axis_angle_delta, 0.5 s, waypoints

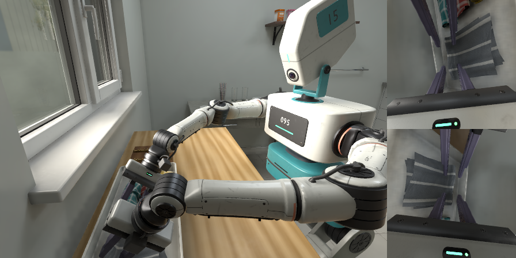R 728 131 52, 57 39 -72, 81 -12 57, 34. L 736 216 47, 51 -34 -79, -81 12 -57, 34. Base. Camera 633 606 485, -22 -91 -34, -97 24 -1

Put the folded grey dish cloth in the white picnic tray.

right position: -1.1 -0.1 2.4; rotation: 0.20 0.98 -0.01 0.9; gripper: 3.9
left position: -1.0 0.4 2.5; rotation: 0.14 0.99 0.06 1.2
base: 0.0 0.0 0.0
